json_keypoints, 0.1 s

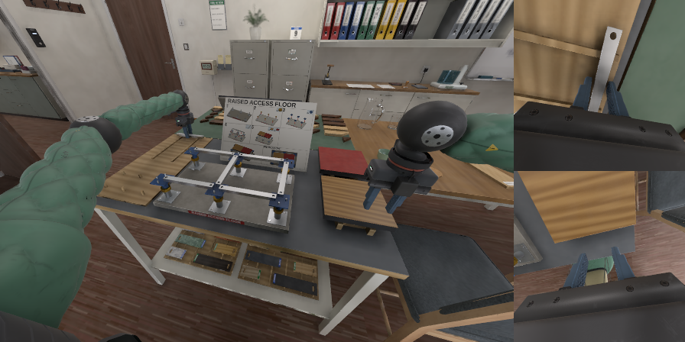R 499 -220 123, 0 0 -100, -3 -100 0, 42. L 1002 623 6, -1 0 -100, 100 -3 -1, 27. Base. Camera 148 19 453, 78 17 -60, 21 -98 0
{"right": {"points": [498.5, -219.9, 243.1, 499.8, -188.7, 123.1, 497.7, -250.6, 123.0]}, "left": {"points": [1002.6, 623.4, 126.1, 1025.2, 622.6, 6.0, 978.2, 624.2, 6.3]}, "base": [0.0, 0.0, 0.000]}

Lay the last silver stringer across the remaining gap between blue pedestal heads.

{"right": {"points": [498.9, -220.0, 242.9, 500.1, -188.7, 123.0, 498.1, -250.6, 122.8]}, "left": {"points": [1003.4, 623.0, 126.0, 1016.1, 622.7, 5.9, 989.0, 623.5, 6.1]}}
